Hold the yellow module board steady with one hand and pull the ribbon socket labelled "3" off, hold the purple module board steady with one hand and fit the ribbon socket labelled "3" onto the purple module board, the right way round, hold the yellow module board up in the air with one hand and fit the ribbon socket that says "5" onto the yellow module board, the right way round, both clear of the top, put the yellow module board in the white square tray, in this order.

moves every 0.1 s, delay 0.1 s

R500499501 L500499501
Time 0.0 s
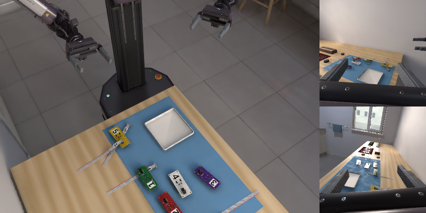C553 R443704449562507422425476438110e356641500 L543695485450507414414508551110e568702619

B500501498
B502505493
B504510486
B506515479
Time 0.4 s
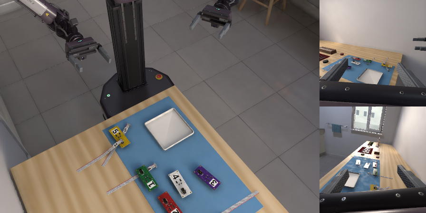C553 R442704450560507421424476440110e357641503 L543694483448507415416508553110e571702617

B507520473
B509525466
B511530460
B513533454
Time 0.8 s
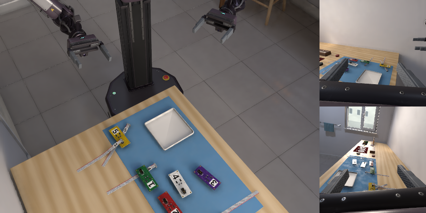C553 R441704454552507415418476448110e362641516 L546695477439507421421508561110e586702607

B515537448
B517541443
L501500501 B518544438
B519547434
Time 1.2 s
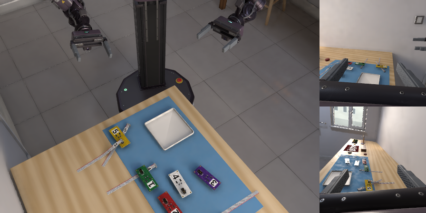C553 R440704461537507407410476463110e373641535 L547695465426507433433508574110e610702586

B521550430
B522552426
B523554424
B524556421
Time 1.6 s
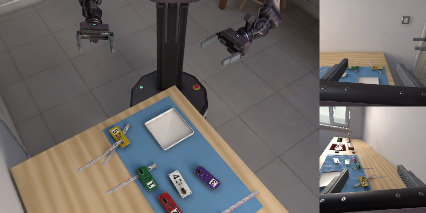C553 R441704471515507401404476484110e392641558 L546695451413507451451508587110e634702554

B525557419
B525557418
B525558418
B525558418
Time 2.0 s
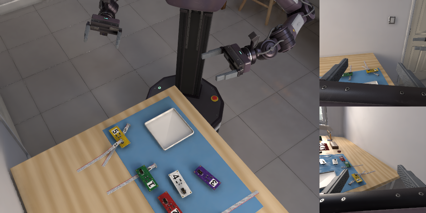C553 R444704480489507401403476509110e419641578 L541695435404507474475508596110e652702513

B525558418
B525557419
B524556421
B523555423
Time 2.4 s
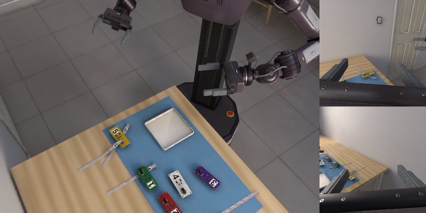C553 R450704489465507407409476532110e449641589 L532695421400507499500508600110e659702469

R500500501 B522552426
B521550429
B520548433
B518544437
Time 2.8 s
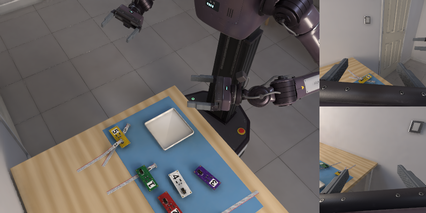C553 R456704495445507417418476552110e478641593 L522695410403507521522508597110e656702429

B516540443
B515538448
B513534453
B511529459
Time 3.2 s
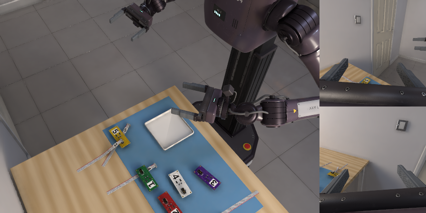C553 R462704499432507427428476565110e499641592 L512695404407507537537508592110e648702401

B510525465
B508521471
B506516478
B504511485
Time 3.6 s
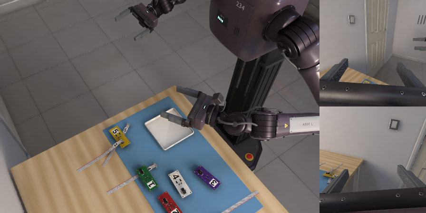C553 R465704500426507433433476571110e509641590 L507695402411507545545508589110e643702388

B502506492
hold
hold
hold
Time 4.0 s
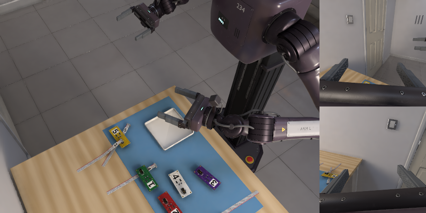C553 R466704501425507434435476572110e513641589 L506695402412507547547508588110e641702383

hold
hold
hold
hold
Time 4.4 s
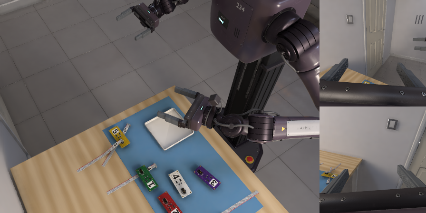C553 R466704501425507434435476572110e513641590 L506695401412507547547508588110e641702384

hold
R500506484501492497460 L493508500497494493460
R498513465503484494460 L484518499494487484460
R497518453505478492460 L478525498492481478460
R497521446506475491500 L476529497492478474500e457510482
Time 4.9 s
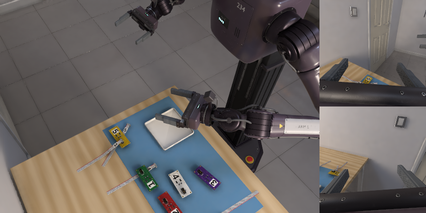C553 R465708490437513424423478560110e512642589 L501700401409524534536507593110e635702379

R498521448507475492500 L478529497495479474460e440515485
R498520452508476493465 L480527498497480475460e428513487
R499517459507479494500 L484522499497482478465e426507492
R500511470505484496500 L490514499498487484500e438502498
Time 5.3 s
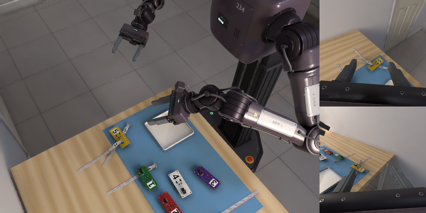C553 R463717468470527408405483526064e507655587 L491713400419559504508504600057e606707374

R501508478505488497500 L494510499500490488500
R502507481505490498500 L495509500501492490500
R501507481504490498500 L493508502501492490500e459475486
R500507480503490498500 L493509502501492489500e461449468
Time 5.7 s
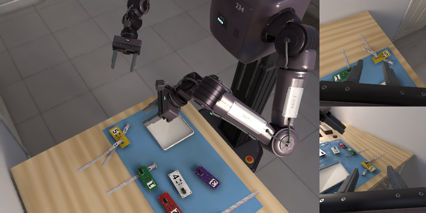C553 R463722458488534407401486507064e502664583 L487718401432573493494504600044e587703371

R499508479504490498500 L493511498502491488500e464439467
R500508478505489498500 L494512498504490488500e464440479
R501508477505488498500 L494512500504490488500e464446491
R501509477505488499500 L493511500504490487500e464453501
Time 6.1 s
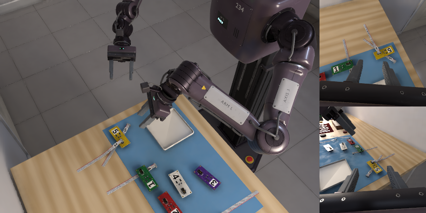C553 R462725450503539408401490493064e497672577 L483722400445582487482503598044e575683362

R500510476505487499500 L492511501504489487500e464460509
R498514467507483499500 L489517503507485483500e459466519
R498519457510478499500 L485522504511481478500e452468531
R498521454510477499500 L483523504512481479500e454475537
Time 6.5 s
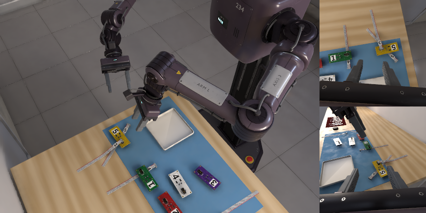C553 R462732435527547416406494466064e482681551 L478731401472595487461502592044e553661370

R498521458509479500500e473481412 L483523504511483482500e461485541
R498523465508484501500e483475417 L485525505510487487500e466493543
R496526472505492502500e496487431 L484527505506492493500e473500539
R497527477502497502500 L485527503502496498500e479505535
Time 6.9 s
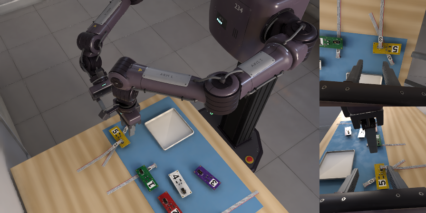C553 R460743417550556434420500440064e475674517 L469742403499600499441500581044e538657386

R498525483 L487524503501499500500e485508530
R499519489 L491517502e490508523
R501509495 L497508500
R502501499
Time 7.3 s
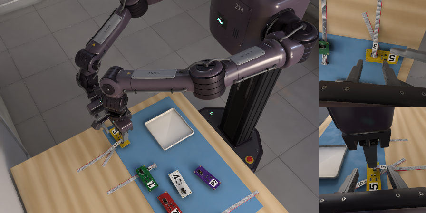C553 R459752411550557435421500439064e477676505 L464751404500600500439500579044e534659394

hold
hold
hold
hold
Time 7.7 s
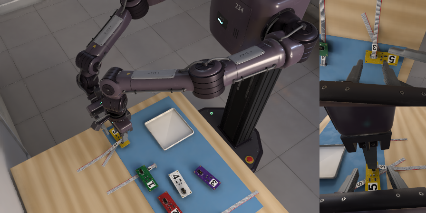C553 R458752411550557435420500439064e478677505 L464752404500600500439500580044e534659394

R503498501 L504500501
R504498501
hold
hold
hold
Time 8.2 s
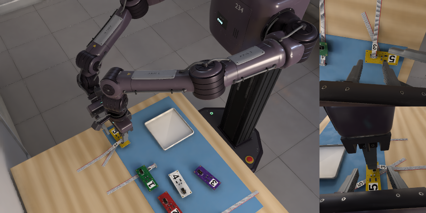C553 R459752411549557435420500439064e477677506 L464752404500600500439500580044e534659394

R504505500500500500490 L502502500500500500483
R505512499 L502504500
R506517497 L502507500
R507519497500501500500 L501509500
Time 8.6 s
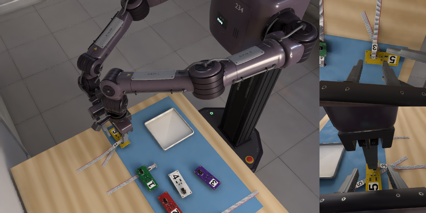C553 R460757410550557435421500439064e479679503 L464754404500600500439500580038e534660395

R507518496 L501509500500501500500
R506514497 L501508500
R506509497 L501507500
R504505498 L501506501
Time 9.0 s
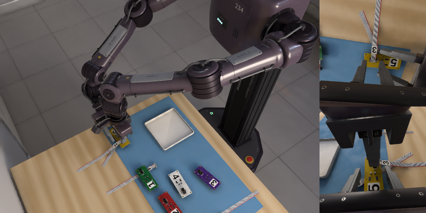C553 R462764408549557434420500440054e481682499 L463758404500600500440500580027e533662397

R503501499 L502503501
R503500501
hold
R503499501500500500460
R503498501500500500460
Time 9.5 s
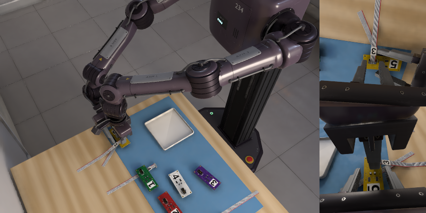C553 R462765408549557434420500440054e483683498 L463759404500600500440500580027e533664398

R502498501500500500460
hold
hold
R503499501500501500460
R503499501500501500490 L503499500
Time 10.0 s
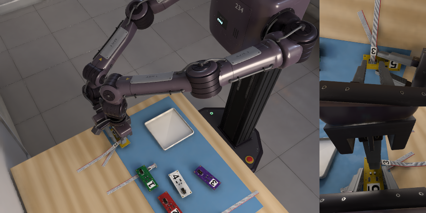C553 R462765408549557434420500440039e482683498 L463759404500600500440500580027e533664398

R503499502500500500490
R503499501500500500490
R502499501
hold
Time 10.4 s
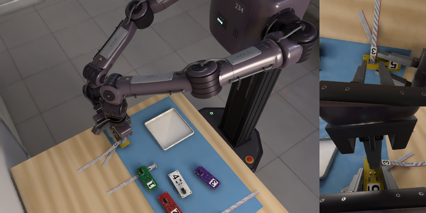C553 R462765408549557434420500440039e482683498 L463759404500600500440500580027e533664398

hold
hold
hold
hold
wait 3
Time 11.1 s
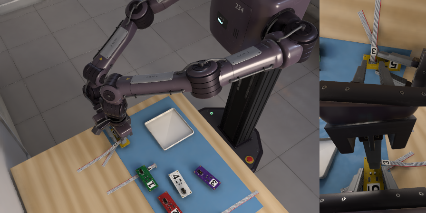C553 R462765408549557434420500441039e482683498 L463759404500600500440500580027e533664398

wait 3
L503501500
L503503500
L503505500499501500500
L502505501
L502502501
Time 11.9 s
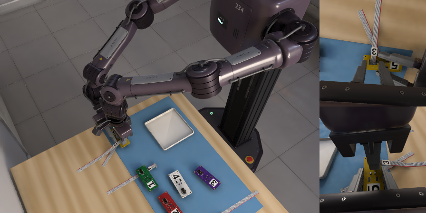C553 R462765408549557434420500441039e482683498 L463761404500600500441500580027e533665399

hold
L502499500500500500473
hold
hold
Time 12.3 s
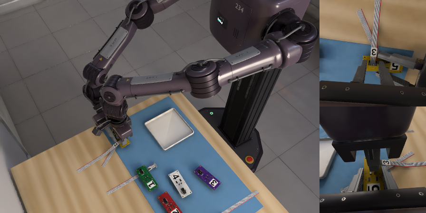C553 R462765408549557434420500441039e482683498 L463762404500600499441501581027e533665400

hold
hold
hold
hold
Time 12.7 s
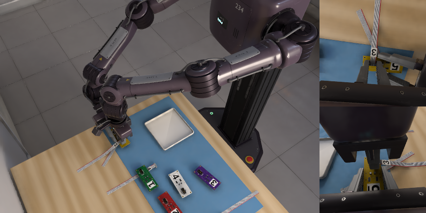C553 R462765408549557434420500441039e482683498 L463762404500600499441501581016e533665400

hold
L503502500
L503505500
L503506500
hold
L503503500
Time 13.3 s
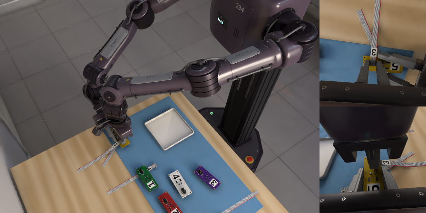C553 R462765408549557434420500441039e483683498 L463762404500600499441501581016e533666401

L503500500
hold
hold
R502500503 L504499499
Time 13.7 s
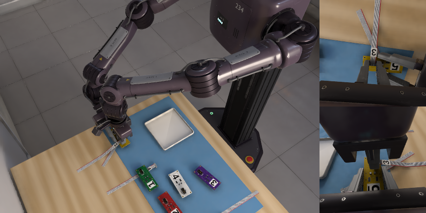C553 R462765408549557434420500441039e482683498 L463762404500600499441501581016e533665400

R501501504 L505500498501500501500
R500502504 L505500498503500502500
L504499498505500503500
R502503501 L503499500504499502500
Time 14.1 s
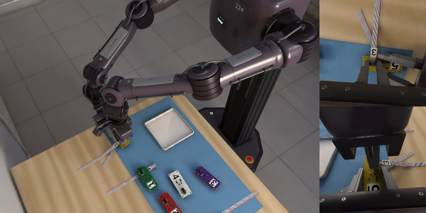C553 R462765408549557434420500440039e483683498 L463762404497600503441496581016e535665394

R504504498 L501500502500499500500
L501500502494500495500
L501499502490500492500
R502503501 L502498501492500495500e488504539
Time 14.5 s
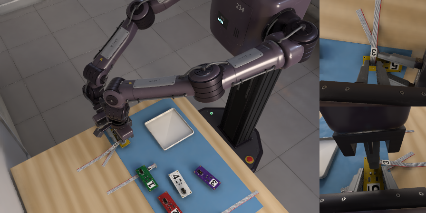C553 R462765408549557434420500440039e483683497 L463762404501600499441501580016e531666405

R500502504e500501501 L504499498498500499500
L505499497506500504500
L505498497511500508500
R502503501 L503497499508500506500
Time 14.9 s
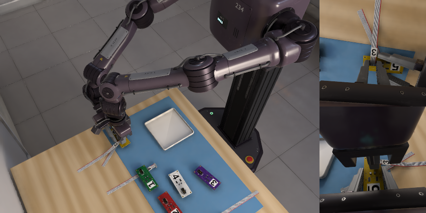C553 R462765408549557434420500440039e482683498 L463762404499600500440499580016e535665395

R504503499 L502498501501500501500
R504504500 L501499503494500495500
L501498503490500492500
R502503502 L501497502492500494500
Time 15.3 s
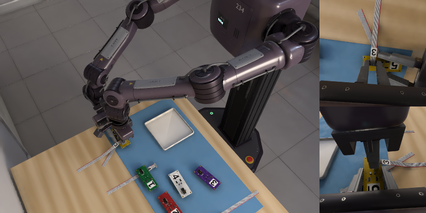C553 R462765407549557434420500440039e482683498 L463762404499600501440498580016e534665398

R501502504 L503498500498500499500
R501502504 L504498499506500504500
L504497497511500508500
R502503501 L503496499508500506500
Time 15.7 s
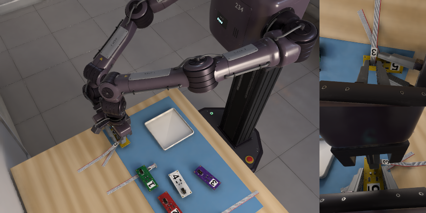C553 R462765408549557434420500440039e482683499 L463761404500600500440500580016e535665395

R503503499 L502497500502500501500
L501498502494500495500
L501497503489500492500
R502503502 L501496502492500495500
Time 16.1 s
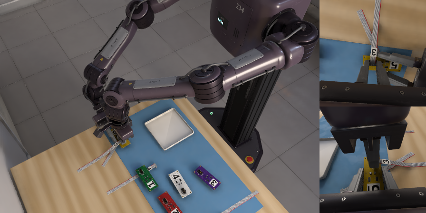C553 R462765407549557434420500440039e482683498 L463761404501600499440502580016e531666404

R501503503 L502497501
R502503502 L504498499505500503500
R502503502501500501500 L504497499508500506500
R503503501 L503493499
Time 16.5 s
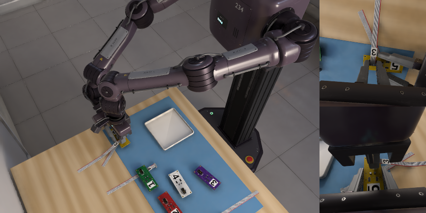C553 R462765408549556434420500440039e482683498 L463761404502600497440504580016e532665403

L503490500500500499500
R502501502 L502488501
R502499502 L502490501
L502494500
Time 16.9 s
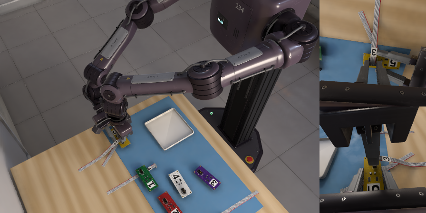C553 R462765407549557434420499440039e482683499 L463757404500600500440500580016e534662397

L503497500
hold
hold
hold
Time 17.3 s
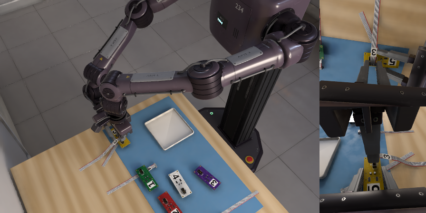C553 R462765408549557434420500440039e482683499 L463756404500600500440500580016e534662396

hold
hold
R502499501501500500521 L502487500
L502474500e499483498
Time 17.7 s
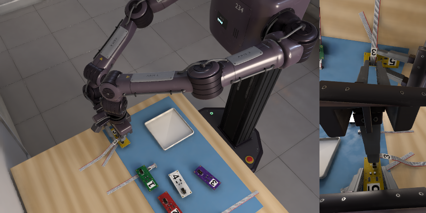C553 R462765408549557434420500440039e482683499 L463755404500600500440500580016e534661396

L503463500e501472496
L503457501e501466500
L503454500e501463502
L503455500e502465504
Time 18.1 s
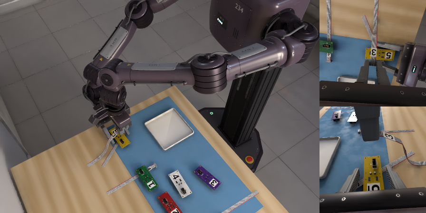C553 R462765408549557434420500440060e482683499 L463741404499600500440500580016e535650393

R502498502 L506458499500497500500e504470502
R502497502 L511463498500491500500e507474497
R499495505 L521475495500480499500e513478488
R497492507 L531487492500469499500e519485477
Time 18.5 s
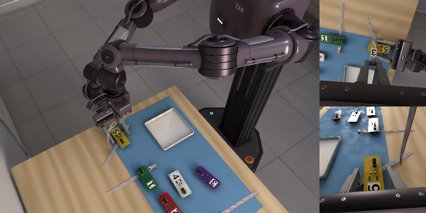C553 R462764408549557434420500440060e481682500 L466721403499600499432500573016e540632389

R496486509 L538494490500462500500e524488471
R496480510 L540497489501459500500e527492470
R497476510 L542498488501457500500e528494472
R500474507500500500504 L541498489500457499500e528497474
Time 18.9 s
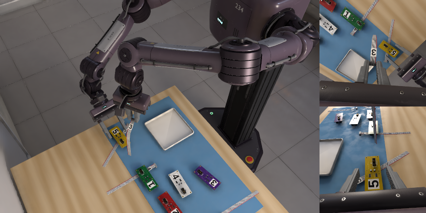C553 R459758412549558434420500440060e478678507 L483719399499600500403499523016e553627375

R507477502500499500500 L541498489500457499500e528496478
R517483496 L541499489500457500500e530497479
R528491490500498500500 L541499489500457500500e531502479
R536496486500497500500 L541498489501457500500e532498483
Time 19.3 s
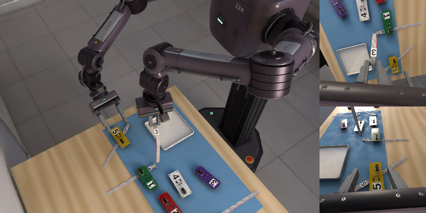C553 R463749411549558435420500440064e476676513 L500718394499600499409499459016e568626364

R539498483500497500500 L541498489501457499500e533498485
R538498483499497500500 L540498490500457499500e533505484
R538499484500497500500 L541499490500456499500e535509485
R537499484500498500500 L540499489500457500500e537502490
